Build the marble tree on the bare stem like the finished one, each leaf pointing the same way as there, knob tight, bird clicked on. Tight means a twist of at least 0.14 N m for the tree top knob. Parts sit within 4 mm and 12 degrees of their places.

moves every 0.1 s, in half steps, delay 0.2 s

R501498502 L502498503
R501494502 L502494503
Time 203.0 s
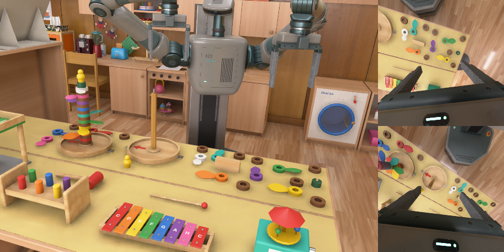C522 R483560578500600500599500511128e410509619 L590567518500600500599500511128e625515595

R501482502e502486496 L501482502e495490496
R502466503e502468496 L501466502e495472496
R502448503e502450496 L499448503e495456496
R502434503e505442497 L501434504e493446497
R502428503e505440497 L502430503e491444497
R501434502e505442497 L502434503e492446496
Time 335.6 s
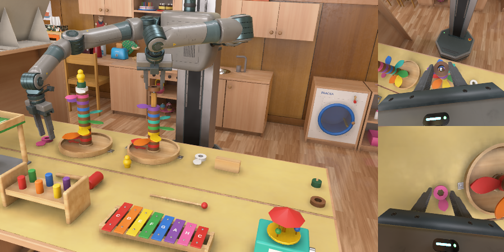C522 R345656590507599512585500447059e362557659 L469587571494579561599500510048e550525567

R503502501500500500460 L503546501
R503498501500500500460 L504558502e491532497
R503496501500500500460 L503564501e489532498
R501494502500500500490 L503558501
R502490503500500500490 L503544501
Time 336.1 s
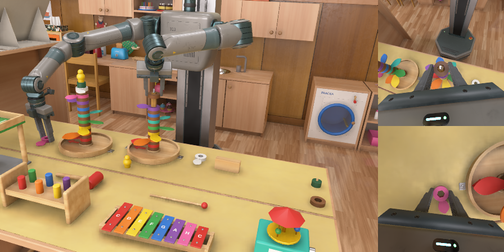C522 R345659590507599512585500447048e363559658 L469595571493579561599500510047e550530566

R505480504500500500490 L503526501
R510464508500502500500 L503514501500500500511
R521436517500504500500 L503502501
R534408528500506500500
R552380539500508500500 L501494502
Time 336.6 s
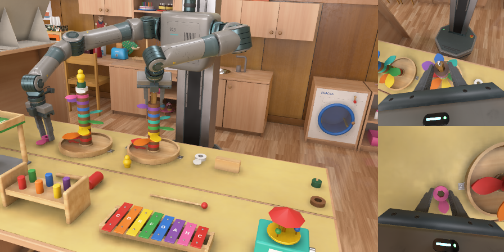C522 R346657590507599512585500447048e361558659 L469603571493579561599500510052e549534566

R568364548500510500500 L503490501
R579356554502512499500e461410566 L506482491e493500500
R585356555501514497500e469414561 L513472476500502500500e488492501
R590358556501514497500 L535462456500512500500
R595360556502516499500 L565456443500524500500
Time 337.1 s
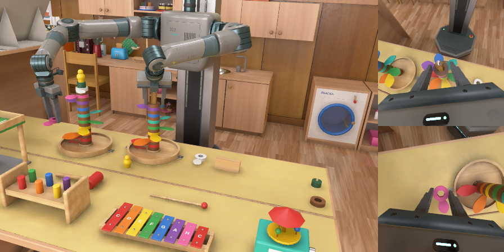C522 R356635597507599511582500442048e352542672 L469603571494579561599500510058e549534566

R600362552503516498500 L607468440498542501500
R606364548503516498500 L643484447500556500500e522492500
R613368541503518498500 L667506457500566500500
R621374530502518499500e515432497 L677522464499572498500e547490497
R632388511502520499500e527432472 L679536470499576498500e553488500
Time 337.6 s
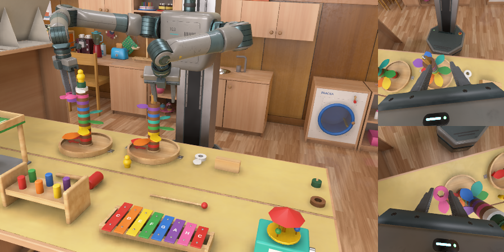C522 R374607607509599510575500434048e348526683 L483597560505579561600501491058e551531566

R642406491502522499500e540436445 L679542470499578498500e558474503
R649434465502524499500e554450416 L678548469501578497500e559476505
R651460441502522499500e568462394 L675548464502576499500e568484506
R649482421501522497500e579476379 L672550456502576499500e573498507
R647496407499520498500e589486375 L667550450500576500500e582504509
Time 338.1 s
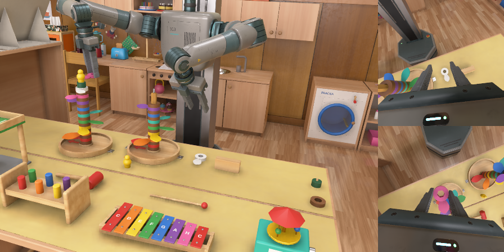C522 R400586608510599509565500424048e353513677 L519603553535579550582500443058e563527567

R645502404499520498500e597492374 L664552442499578498500e582510513
R645502404497518499500e605492381 L660552435499578498500
R644494410497518499500 L654550427499578498500
R646488416497518499500 L649550421500576500500
R640482425499518498500 L644548412500576500500
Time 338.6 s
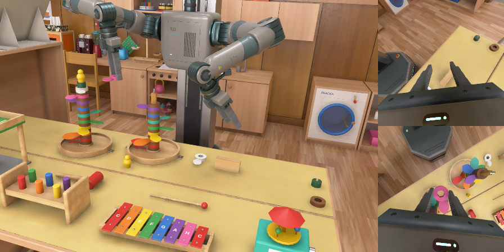C522 R430584591511599508553501415048e371509653 L552614542556579526542500409058e580527569

R630482434499516498500 L638548404500576500500e596534533
R616484446499514498500 L633548398499576498500e601546540
R601492456497512499500 L627548392497574499500e597554542
R581500466497510499500 L621548387497574499500e591558544
R562510474 L618548382497572499500
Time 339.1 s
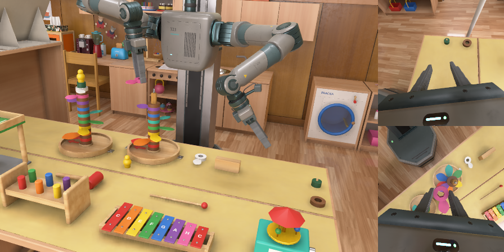C522 R457582575512599507543501410048e393507635 L582625524561579495490501400058e600533576

R540518484 L612548378497572499500
R521520492499502498500 L606548375497570499500
R509516499 L594550383497564499500
L582550394497558499500
L566548413497546499500
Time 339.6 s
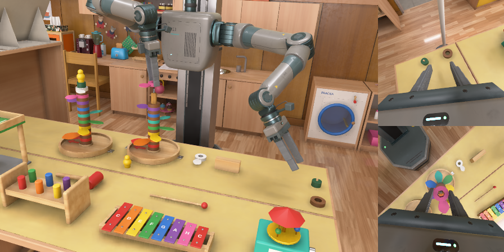C522 R470584570513599505538500408048e404509629 L605636500551579466444501417058e616542584

L550546431498536501500
L531540454497524502500
L516532474497514502500
L506520488
Le486508490
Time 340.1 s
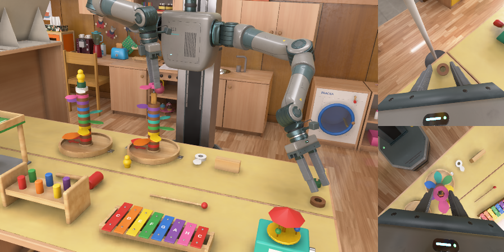C522 R470585569513599505538500408048e404509629 L619646483538579452421501439058e617548585

hold
hold
hold
hold
hold
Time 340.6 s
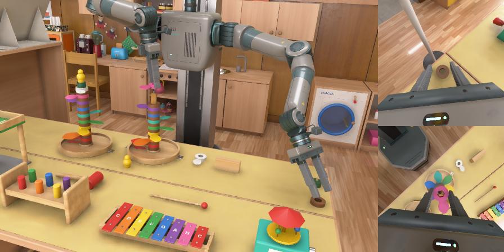C522 R470585569513599505538500408048e404509629 L620649481536579450419500441058e616550584

hold
R498498504 L497494502
L495494503
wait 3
R497506502 L497514502
R494514502 L497530502
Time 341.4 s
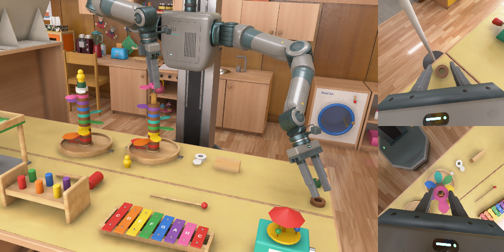C522 R470585570513599505538500408048e404509629 L619649481536579450419500441058e616549584

R494522502 L495540503
R496524501 L498538504
R497522502e505510494 L499528503
R499522503 L501518504
R499526503 L499508503
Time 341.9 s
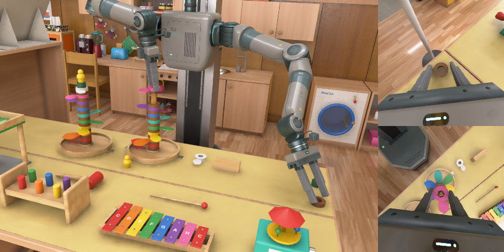C522 R469589569513599505538500408048e403511629 L619655482536579450419500441058e614553583

R499532503 L498502504500500500460
R499544503500502500500 L499498503500500500460
R499550503 L499496503500500500460
R499546503 L499494503500500500490
R498534501 L499490503500500500490
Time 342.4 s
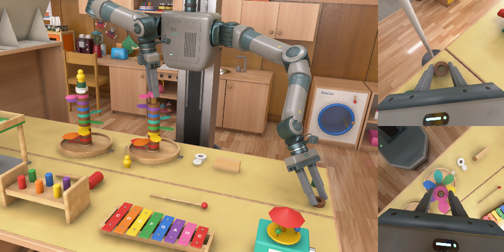C522 R469596569513599505538500407048e403514628 L619657482536579450419500441048e613554583

R499520503 L496480505500502500490
R499510503500500500511 L489466508500504500500
R498500504 L469440519500510500500
L447416532500516500500e542450522
R499494503 L423396546500524500500e554440533
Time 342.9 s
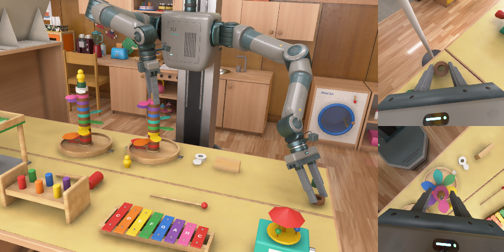C522 R470602569513599505537500407059e403518627 L618654482535579450418500442048e614553583

R498490501 L402388558500530500500e556440539
R492480498 L388388566500534500500
R481468494 L378390570500536500500
R459450487500506500500 L373394573500538500500
R435438480499514498500 L369398574500540500500
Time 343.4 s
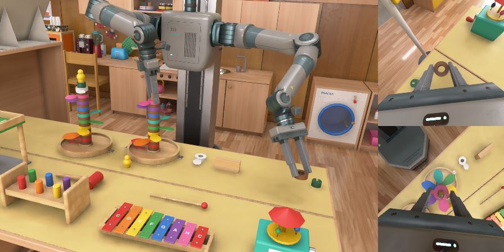C522 R469600569513599506537500407059e403517627 L601634492526579444409500458048e625542591

R406450466499534496500 L367400575502540499500
R388478454500552493495 L367402578502540499500e511472512
R390526440502568492500 L364404578502540499500e503466505
R407570429500574490500 L364408578500540500500e497466499
R437606420500572490500 L362412579501542502500
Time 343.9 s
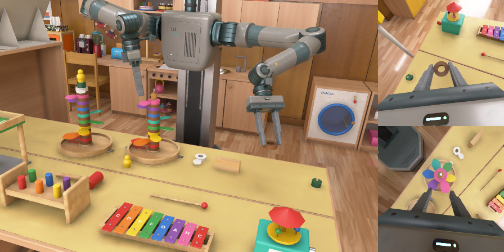C522 R453592563516599503518500402054e396515631 L575614506510578439401500484048e632536597

R465628415499566491500e525584470 L362414581501542502500
R491640414497560492500e547592460 L360416583503542501500
R508642417497552495500e562602459 L356418583502542499500
R517636427495544496500e566606462 L354424584502542499500
R518626439496536498500e571602465 L352428586500544500500
